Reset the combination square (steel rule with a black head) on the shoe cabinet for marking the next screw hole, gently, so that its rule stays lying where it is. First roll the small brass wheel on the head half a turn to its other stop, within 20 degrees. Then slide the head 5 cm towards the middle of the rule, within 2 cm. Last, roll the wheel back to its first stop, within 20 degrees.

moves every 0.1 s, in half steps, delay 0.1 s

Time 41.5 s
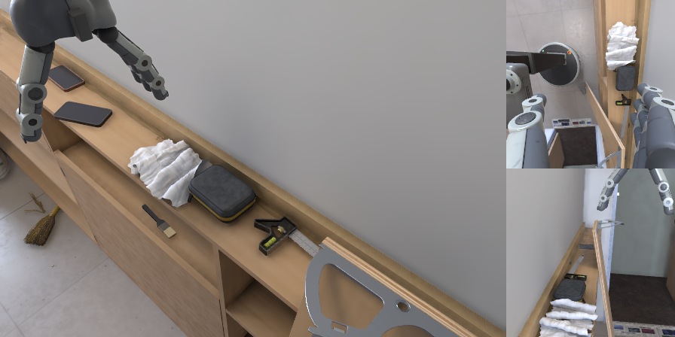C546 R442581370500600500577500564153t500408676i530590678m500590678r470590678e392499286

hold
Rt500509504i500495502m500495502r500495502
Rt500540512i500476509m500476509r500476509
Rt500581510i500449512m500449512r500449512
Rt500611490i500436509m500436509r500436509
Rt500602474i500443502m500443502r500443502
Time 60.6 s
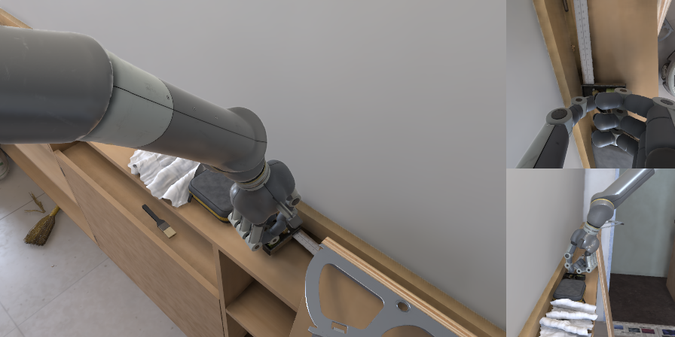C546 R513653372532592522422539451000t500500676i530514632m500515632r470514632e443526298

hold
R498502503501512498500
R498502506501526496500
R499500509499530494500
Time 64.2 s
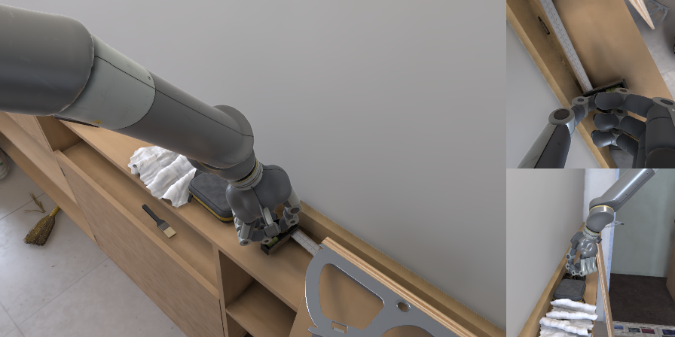C546 R514655373541590513412543482000t500502677i530514632m500515632r470514632e437525309

hold
R501498498
hold
hold
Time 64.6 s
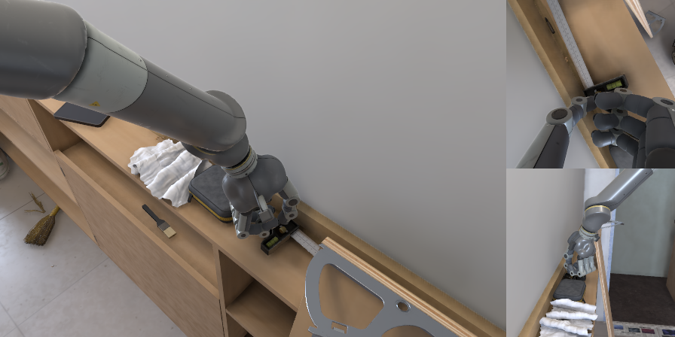C546 R514654374543590508412544480000t500501676i530514632m500515632r470514632e434526314

hold
hold
R497500505501498498500e492498509
R490500510501496498500
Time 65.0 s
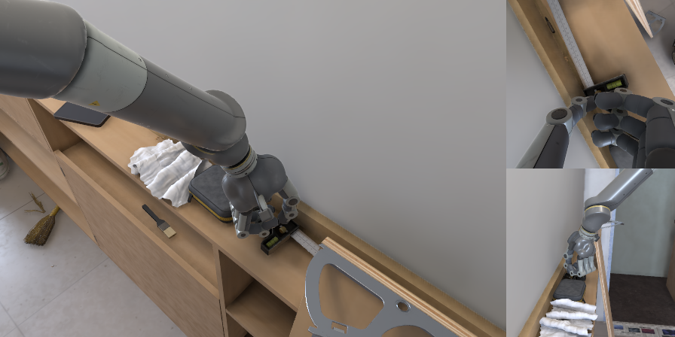C546 R513654374543590508412544480000t500500676i530514632m500515632r470514632e434526314

R492498509
hold
hold
hold
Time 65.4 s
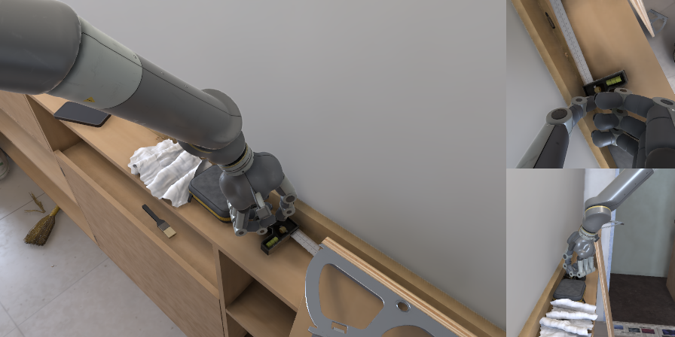C546 R512653376544589509413545479000t500500676i530514632m500515632r470514632e433525315

hold
R498500499488490497500
R497502498476482493500
R496504499471480492500
R497504498471480492500
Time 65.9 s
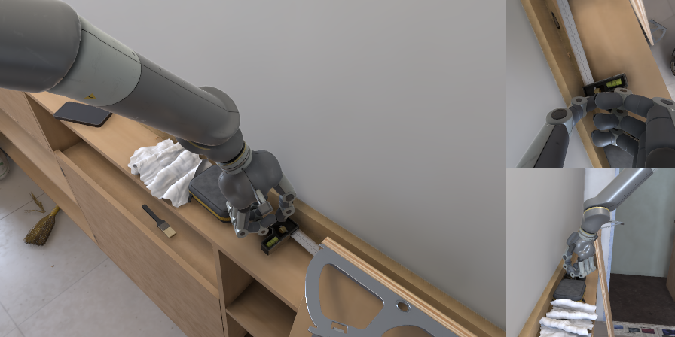C546 R512654375545589504416544469000t500500676i530514632m500515632r470514632e432526318

R496504495471480492500
R497504498471478490500
R496504499471478490500
R496504499474482492500
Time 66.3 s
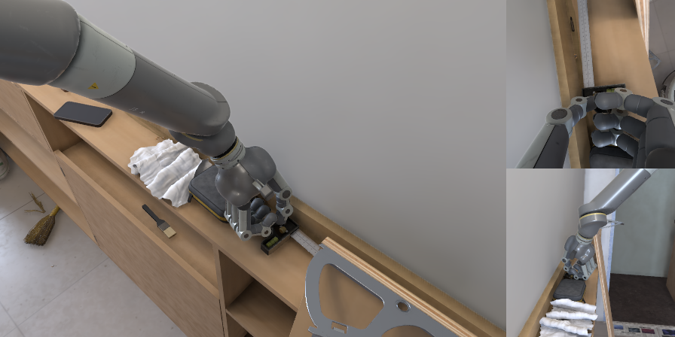C546 R512655375551586493426540446000t500500676i530514632m500515632r470514632e429529324

R498506499483490496500e502510511
R499510497494496498500
R499516497
R496522499
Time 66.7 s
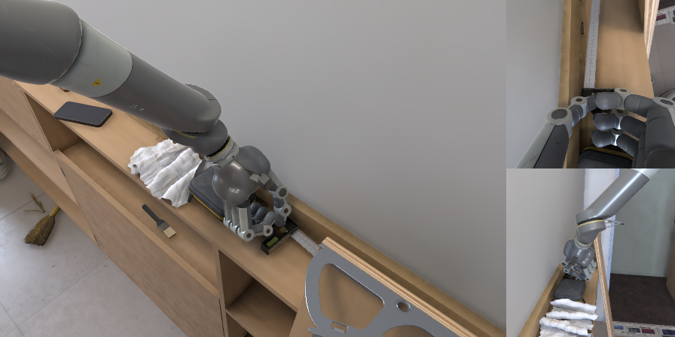C546 R511656374555582487433534435000t500500676i530514632m500515632r470514632e429531327

R494524501
R496526499
R497520501
R498510499t500500501
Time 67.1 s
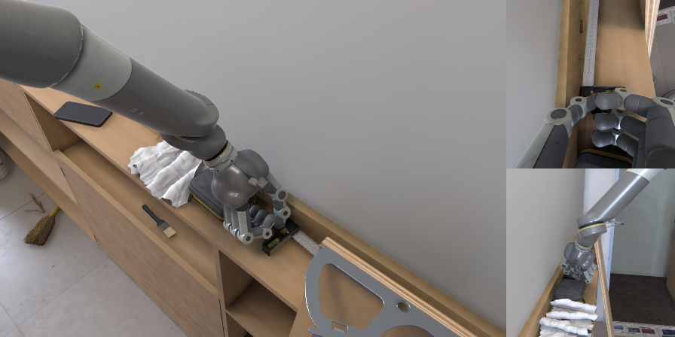C546 R511658374556582487433536435000t500500675i530514632m500515632r470514632e429532328

R501498498
R501486498502500504500t500500501
R502484497512500508500t500500501
R502488497521500515500
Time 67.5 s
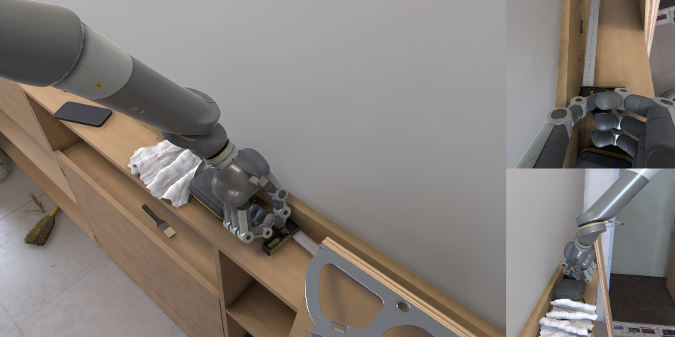C546 R511656374555582487433535435000t500500676i530514632m500515632r470514632e429531327

R502492497526500518500
R502494497528500519500t500500499
R501494498528500519500
R501494498526500518500
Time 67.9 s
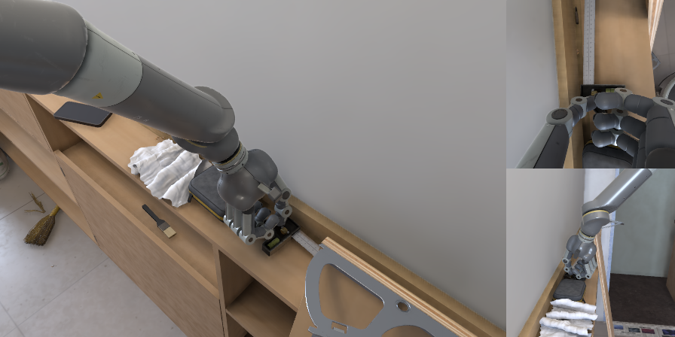C546 R511655374545589502428537442000t500500676i530514632m500515632r470514632e434526315

R501494498526500518500
R501494498525500517500
R501494498517500511500
hold
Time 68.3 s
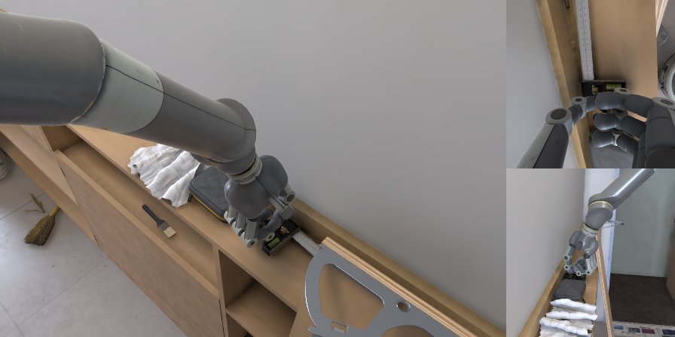C546 R511654374533592519423538449000t500500676i530514632m500515632r470514632e442525302

R499498502
hold
hold
hold
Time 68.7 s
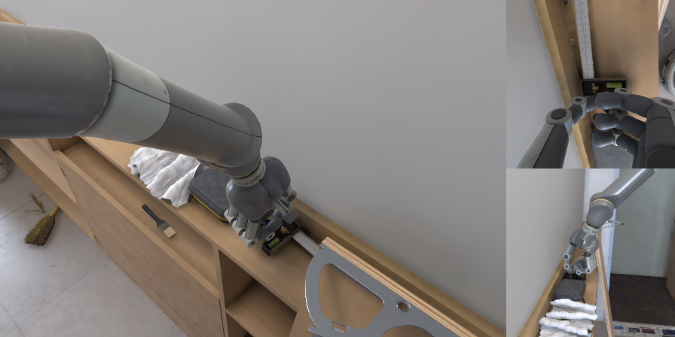C546 R511653374531592522422538450000t500500676i530514632m500515632r470514632e443526299

R502504497488500492500
R505508493475500483500
R505508496470500480500
R505508496473500479500
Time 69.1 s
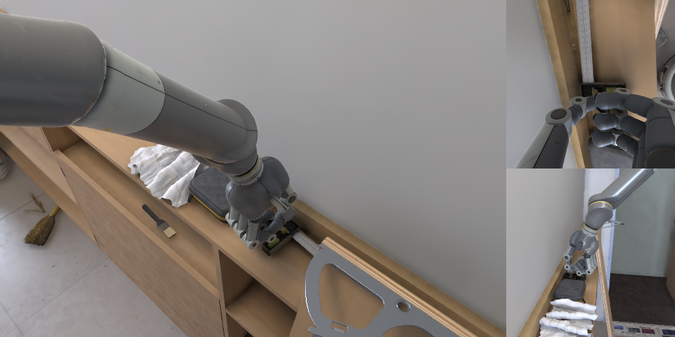C546 R512654373537592514425538447000t500500676i530514632m500515632r470514632e440526305

R503516495483500486500
R498524499
R496530499497502498500
R493538500494502498500t500500501
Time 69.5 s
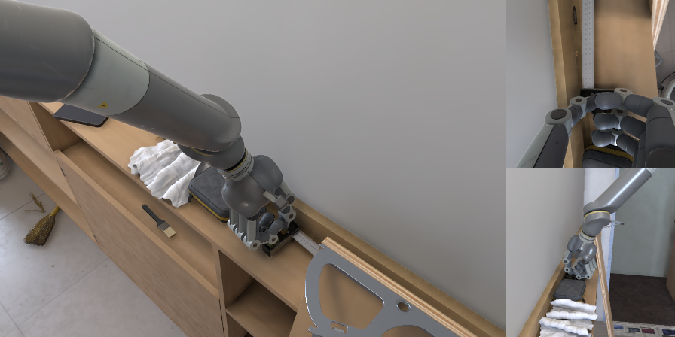C546 R513656373546589503429538441000t500500675i530514632m500515632r470514632e435527316

R492542502489500498500
R494540501485500494500
R496540499483502493500t500501502
R497534498485500494500
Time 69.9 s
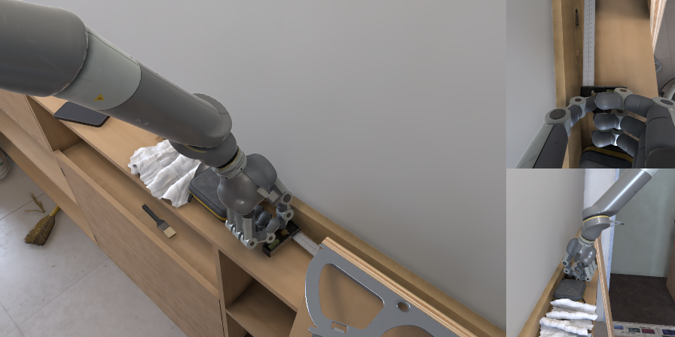C546 R512658374550586497431538439000t500500674i530514632m500515632r470514632e433529321

R498524496489500498500
R501512496t500500503
R503498495t500500503
R506488495504500505500
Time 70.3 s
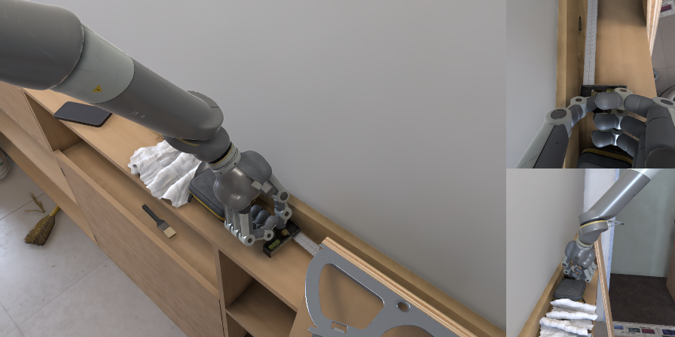C546 R511657374554584491432537437000t500501675i530514632m500515632r470514632e430530325

R505484496517500511500
R502488497526500518500
R502492497530500520500t500500499
R503494499530500520500
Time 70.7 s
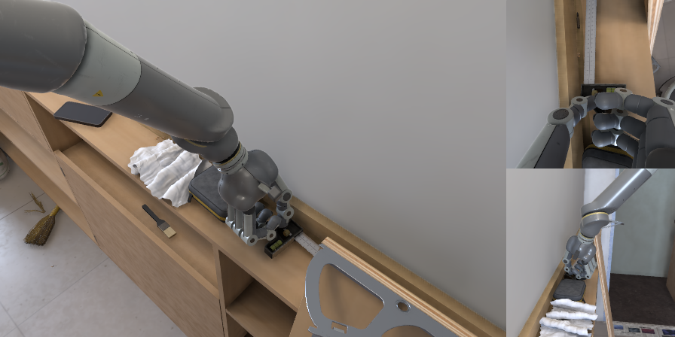C546 R512655373547588500429538441000t500500678i530514632m500515632r470514632e434527317

R500494500531500521500
R501492498530498520500t500500499
R501492498518498512500
R500496500
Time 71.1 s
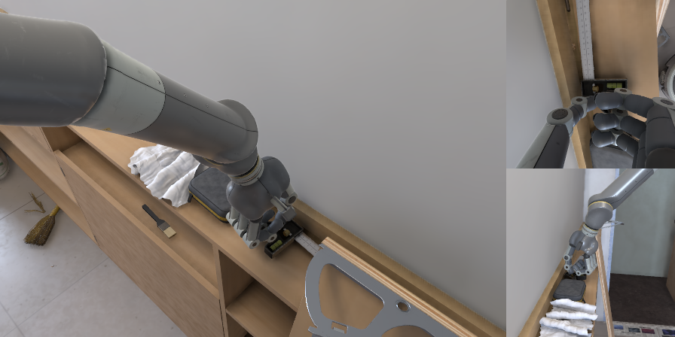C546 R512654374533592519423539449000t500500676i530514632m500515632r470514632e442526301

hold
R500500500502500501500
hold
R499500497
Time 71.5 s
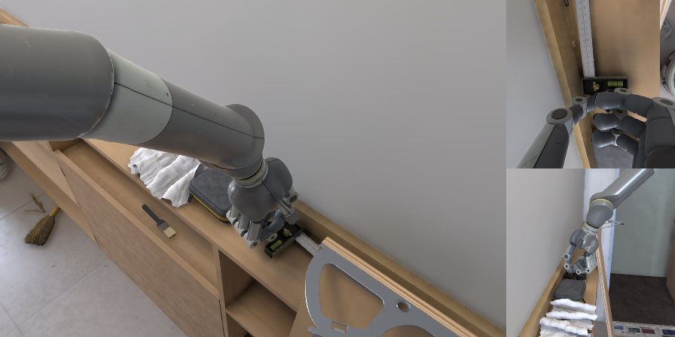C546 R512653374531592522422539450000t500501676i530514632m500515632r470514632e444526299

R498500499
R506504492
R512506482502500501500
R515508479
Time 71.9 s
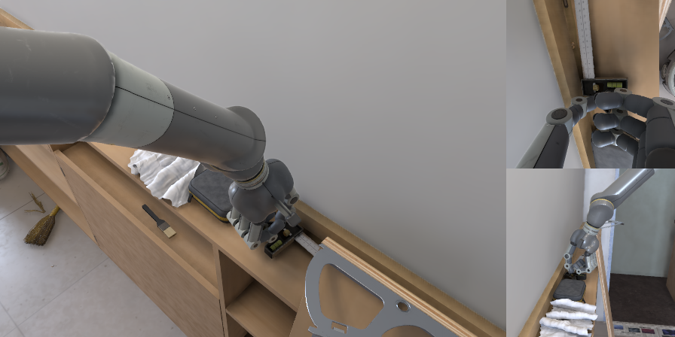C546 R513653373531592523422539450000t500501676i530514632m500515632r470514632e444526298

R512510482501502503500
R504520491
R497532501
R491542503
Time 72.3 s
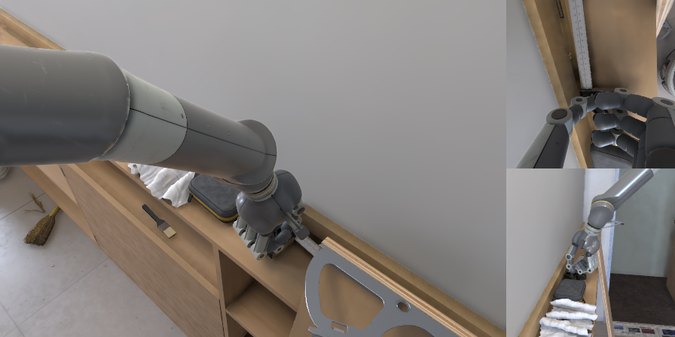C546 R515656369530592523421538451000t500501675i530514632m500515632r470514632e447528295

R485552504
R485554504t500499502
R486554503t500500502
R486554503492500504500
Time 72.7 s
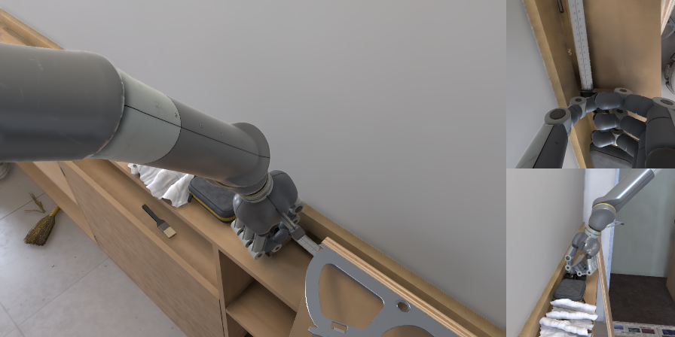C546 R514657371532591524422540452000t500501673i530514632m500515632r470514632e446528298

R485552504490500500500t500501503
R487552505482500495500e476512571
R488550504475502490500t500500504
R487548505473502489500t500500505
